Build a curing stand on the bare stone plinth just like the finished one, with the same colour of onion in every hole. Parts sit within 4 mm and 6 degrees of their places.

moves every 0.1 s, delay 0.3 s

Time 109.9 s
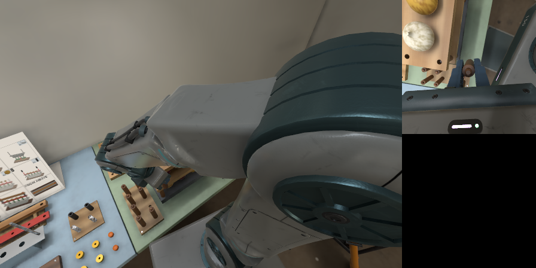C547 R478623322521594525576500435018e526518270

R554500531501515499500
R552502532501514499500
R551504533501514499500
R550507535500514499500
R550509536500513499500
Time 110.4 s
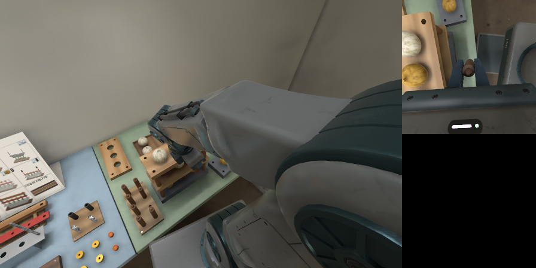C547 R504621335527594518555500416018e531519262

R549511536501513499500
R548512537501513499500
R546515537501513499500
R545517539500513499500
R544519538500513499500
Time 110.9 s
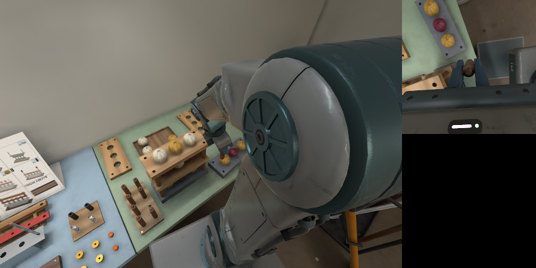C547 R529625352531594511534500406018e526518274

R543520539501514499500
R541523539501514499500
R540526539501514499500
R538529539500515499500
R536531538501516499500
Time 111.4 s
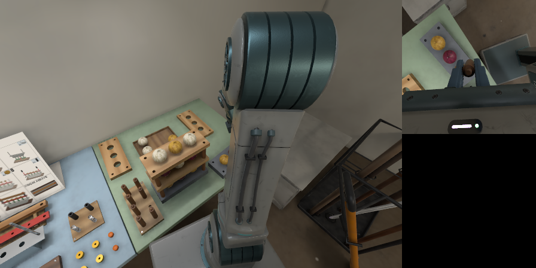C547 R550634371533594504512500401018e524520299

R532534537501518499500e512531557
R529537536501519500500
R525541533500517500500
R519543529500515500500
R511539521501512499500
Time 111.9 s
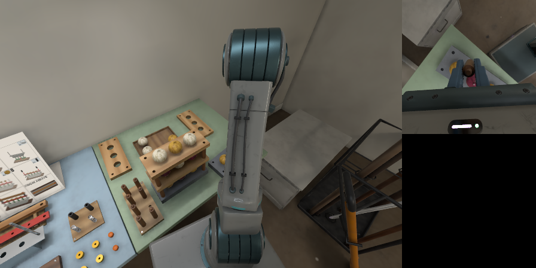C547 R568649389533594494483500401018e527531328

R506531513501509499500
R502518506
R501507501500502500500
R500501500
hold
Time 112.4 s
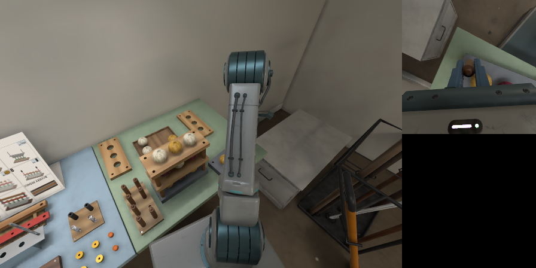C547 R575667400531594487462500407018e532548348

hold
R500501500
R500503499
R500506500
R500506500
R500506500
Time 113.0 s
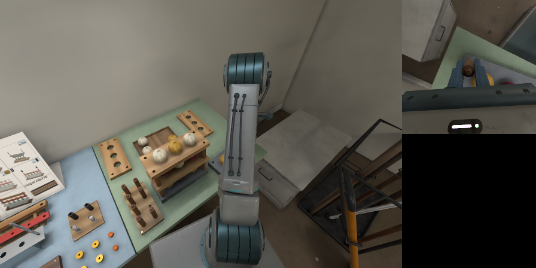C547 R575668400531594487462500408018e532550350

R500506500
R500506500
R500506500
R500504500
hold
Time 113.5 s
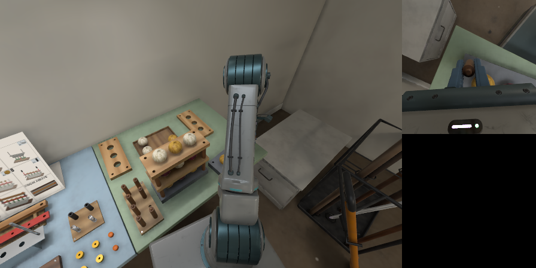C547 R575671400531594487462500408018e532551351

R500502500
hold
hold
R500500500
hold
hold
hold
R500500500500500500518
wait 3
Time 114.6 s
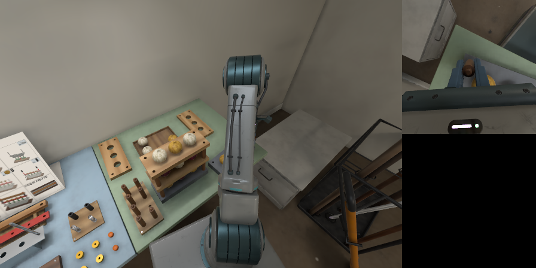C547 R575672400531594487462500408018e532552352

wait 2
R500486500
R499472499
R495462496500498500500
R489462490500496500500
R479463483500492501500
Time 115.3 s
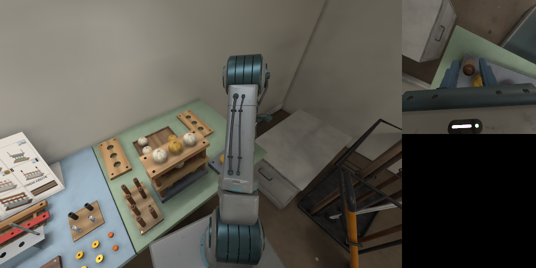C547 R575669400531594487462500408036e532551351

R470465474500489502500
R464469468500487502500
R462473465500486502500
R460477464500486502500
R460479463500486502500
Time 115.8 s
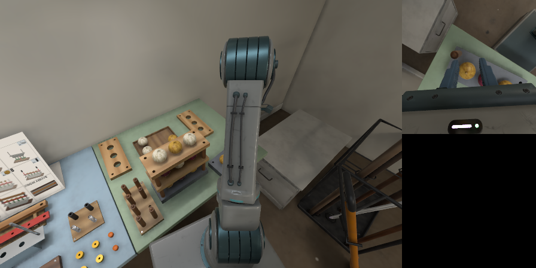C547 R566650392531595492473500404036e527537337

R460481462500487502500
R460482461500487501500
R459484461499488501500
R459485461499488502500
R458486461499489502500
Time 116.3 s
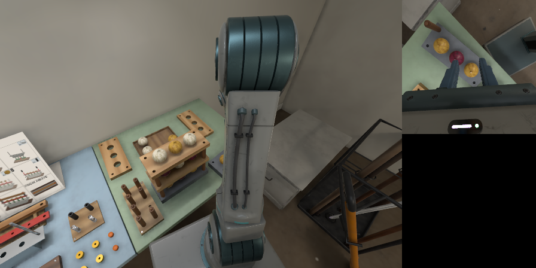C547 R546639374529596500497501400036e522524312

R458486461499489502500
R457488461499489502500
R457489462499488502500
R456490462499488502500
R455491462499488502500
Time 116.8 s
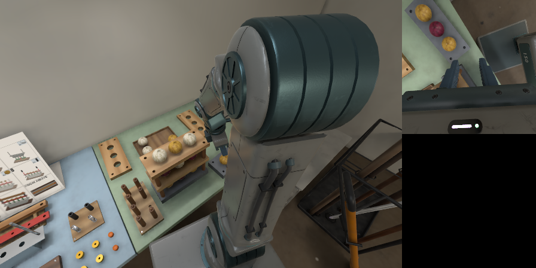C547 R525631354527596506518501402036e523518288

R454493462499488502500
R453495463498487502500
R452498464498486502500
R450501465498486502500
R449505467498485503500
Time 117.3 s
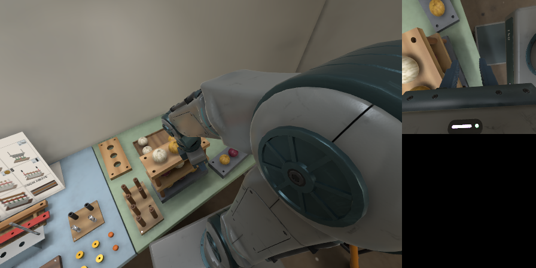C547 R503627335523597510538501408036e528518270

R448510470498484503500
R449518474498483503500
R450526477498482502500
R455535483498483502500
R461543489498485502500
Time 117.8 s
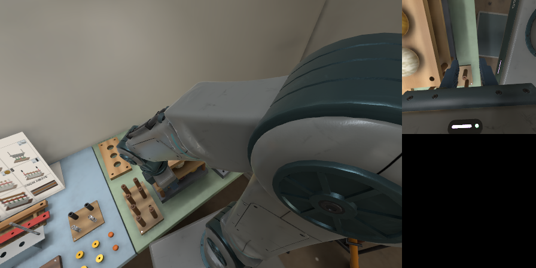C547 R478629319517598514561500421036e527518271

R470550494498489502500
R479553497498492502500
R488546499498495502500
R494535500
R498519500
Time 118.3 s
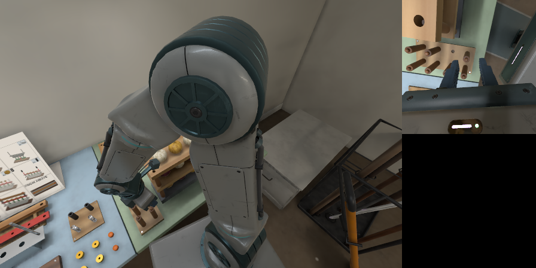C547 R460649312511598514579500438036e507520290

hold
hold
hold
hold
R500510501
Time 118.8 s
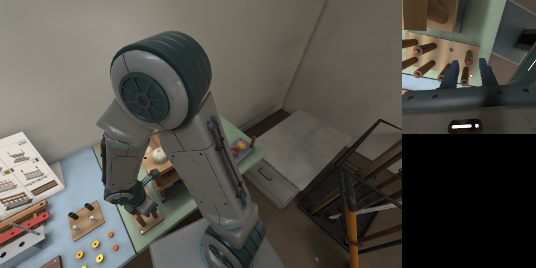C547 R458661312510599513580500441036e494525300

R500521501
R500530501
R499530501e469517510
R500524500e474515507
R500517500e482510503
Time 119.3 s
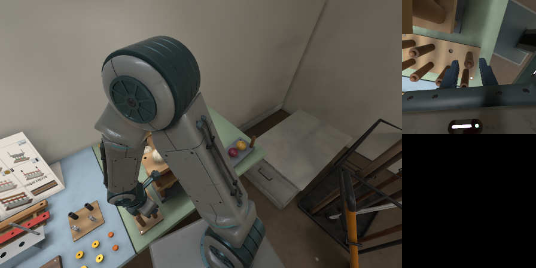C547 R458666312510599513580500441036e490527302

Re491505499
R501503500
hold
R500500500500500500473
hold
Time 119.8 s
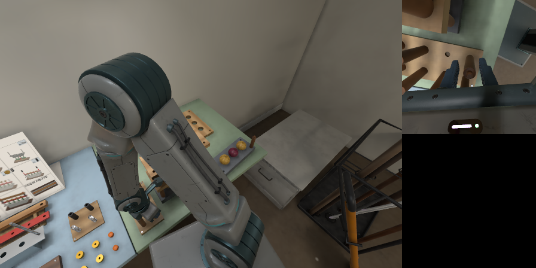C547 R458676312510599513580500440036e479534305

hold
hold
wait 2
R501490500
R501479500
R501465500
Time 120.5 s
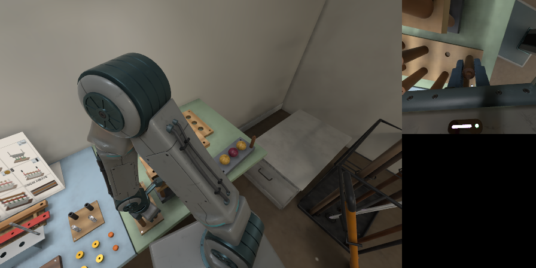C547 R458676312510599513580500440018e479533304

R502457499
R505449500
R511445501500501500500
R518445504500502499500
R525448508500503499500
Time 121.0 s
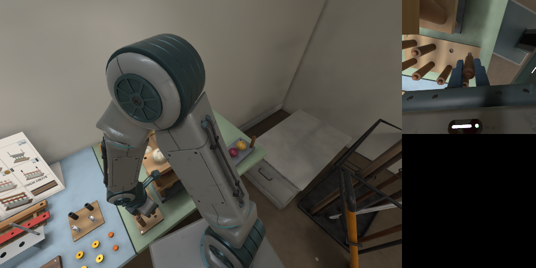C547 R458661312509599513580500441018e492526301

R533455514500504499500
R539462520500505500500
R544471526500505500500
R545478531500504499500
R546484535500504499500
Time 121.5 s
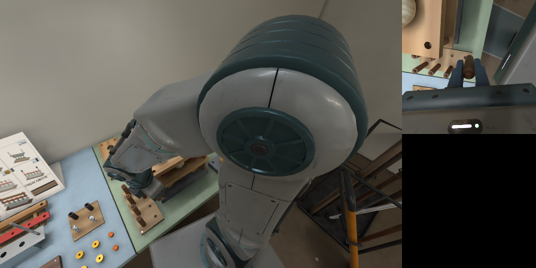C547 R469636316510599514578501437018e518518280

R546489538500504499500
R546493540
R546496541501503499500
R545499542501503499500
R544501543501504499500
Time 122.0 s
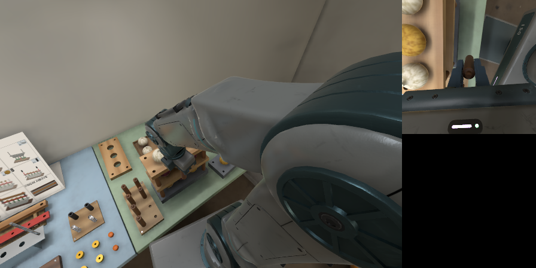C547 R492626333511599512573501432018e529519267

R543503544500503499500
R542504544500503499500
R541506545501503499500
R541508545501503499500
R540510546501503499500
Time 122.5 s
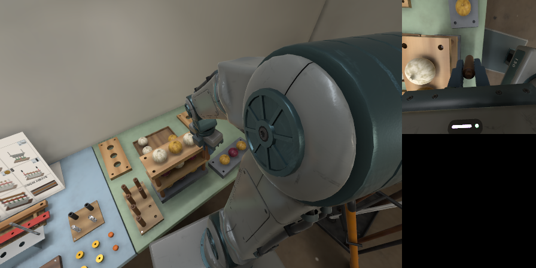C547 R514626353512599512570500428018e527518275

R540512546501503500500
R538514546501503500500
R538516545500503499500
R536518545500503499500
R535521545501503499500
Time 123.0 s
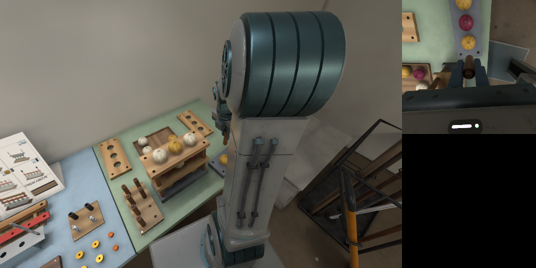C547 R534631375512599512566501425018e523519295

R534524545501504500500
R532528544501504500500
R529533542500504500500
R525538538500504499500e514532546
R519544532501504499500e513533543
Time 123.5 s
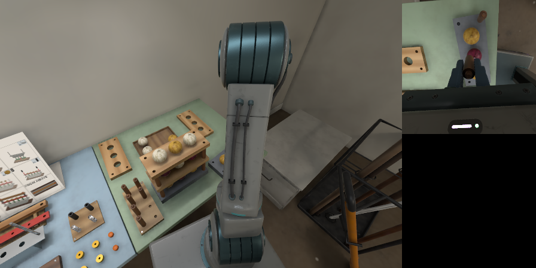C547 R551641397513599511561500421018e525527321

R514547526501503499500
R508542516501502500500
R503533508
R501519502
hold
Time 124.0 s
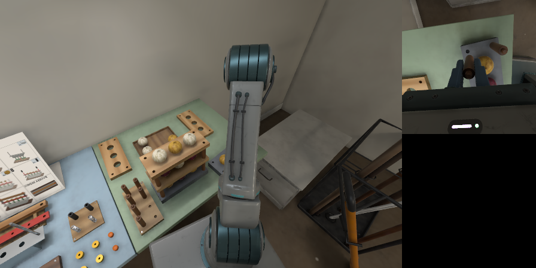C547 R562661413514598510556500417018e530543343

hold
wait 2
R500502500
R500504500
R500506500
R499506500
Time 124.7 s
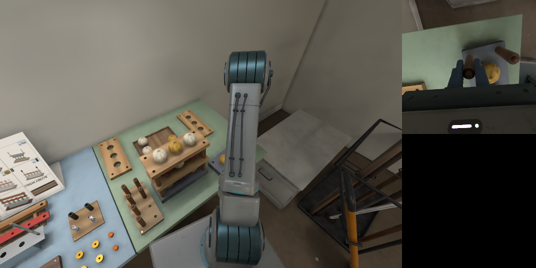C547 R562668414514598510556501417018e532548348

R499506500
R500506500
R500506500
R500507500
hold
